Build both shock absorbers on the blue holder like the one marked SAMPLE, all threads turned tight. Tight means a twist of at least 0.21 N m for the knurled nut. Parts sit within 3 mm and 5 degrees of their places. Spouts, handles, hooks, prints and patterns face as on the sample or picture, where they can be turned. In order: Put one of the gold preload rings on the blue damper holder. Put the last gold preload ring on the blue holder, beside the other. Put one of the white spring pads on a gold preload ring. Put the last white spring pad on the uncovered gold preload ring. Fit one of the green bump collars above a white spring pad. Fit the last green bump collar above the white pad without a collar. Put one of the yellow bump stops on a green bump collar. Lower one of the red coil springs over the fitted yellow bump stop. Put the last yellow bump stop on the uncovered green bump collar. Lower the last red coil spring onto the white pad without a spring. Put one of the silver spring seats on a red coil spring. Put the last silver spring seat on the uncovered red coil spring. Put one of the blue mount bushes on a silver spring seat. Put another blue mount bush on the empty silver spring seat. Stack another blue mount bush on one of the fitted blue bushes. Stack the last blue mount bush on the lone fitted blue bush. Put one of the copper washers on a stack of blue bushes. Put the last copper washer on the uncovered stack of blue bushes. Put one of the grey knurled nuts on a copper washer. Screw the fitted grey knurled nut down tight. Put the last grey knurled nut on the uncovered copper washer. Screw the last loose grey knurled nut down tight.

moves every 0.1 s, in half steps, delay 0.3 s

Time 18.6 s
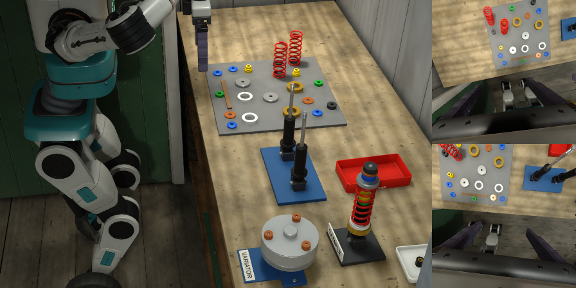C538 R490711617500600500507500400128e454656552 L492695700500600500507500400128e445639757

hold
L496496498498502500500
L475480488490510505500
L444452472481524511500e483494513
L411424459471540514500e471488518
L386402457461552515500e464488527
L377398463459556515500e464492529
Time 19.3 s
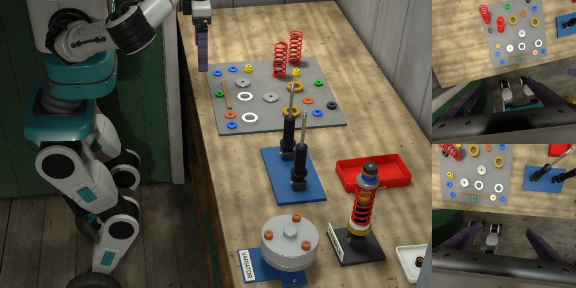C538 R490711617500600500507500400128e454656552 L489692698497600495502495400128e444640758

L386406477465554511500e468494525
L411430487472542506500e477498518
L449460494484524505500e489500509
L482486499
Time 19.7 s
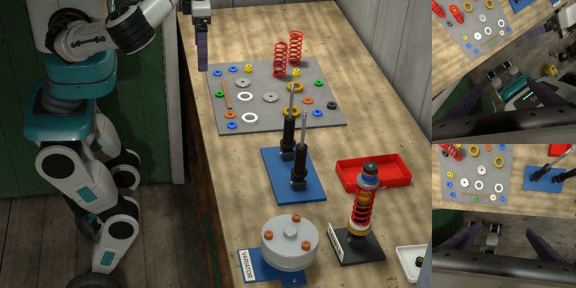C538 R490711617500600500507500400128e454656552 L465671689481594472467467411128e437637763

hold
hold
L500500500500500500500
B503500502
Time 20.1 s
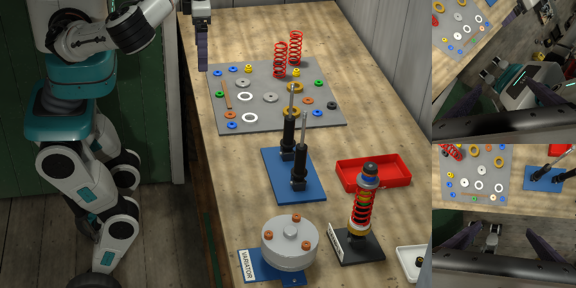C538 R490711617500600500507500400128e454656552 L455664688475591467455458421128e433637765

B514500511
B529501523
B539501532
L508504504 B539501531
B528500523
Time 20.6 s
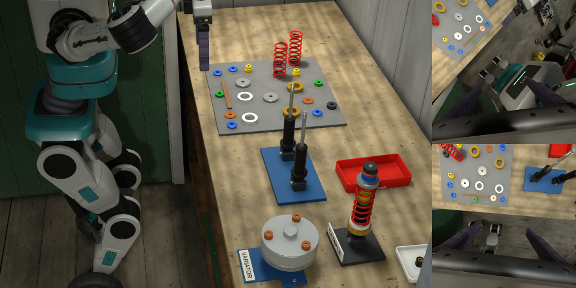C538 R491711618500600500508500400128e458656553 L456664689475591467455458421128e434637766

B512500510
hold
hold
hold
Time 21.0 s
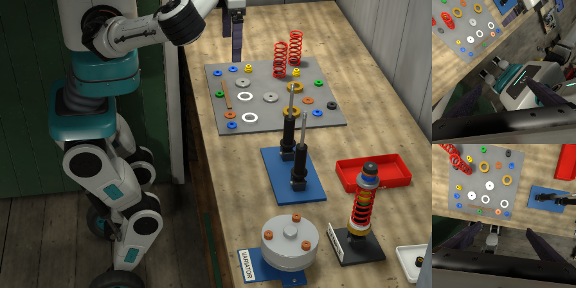C538 R512712630500600500517500401128e482656561 L471664697478591464463458417128e441637771

hold
L502500500
hold
hold
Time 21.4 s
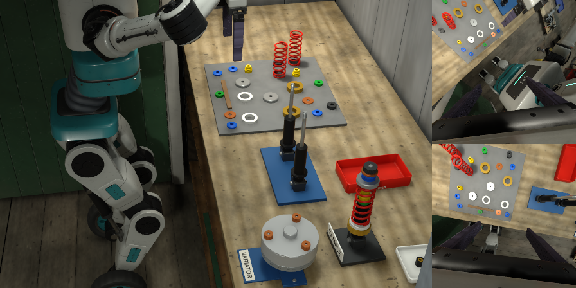C538 R511711630500600500517500401128e482656561 L470664697478591464463458417128e441637771

R502500502
R506504508500498498500
R512510518502494496500
R525518537504490490500
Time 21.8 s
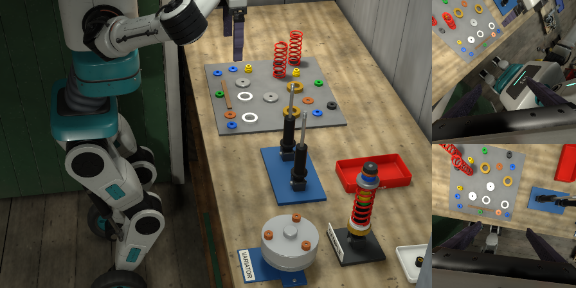C538 R512711630500600500517500401128e482656561 L470664697478591464463458417128e441637771

R539524553504486486500
R546530567506484482500
R552532575508482480500
R554534579508480480500e529504545
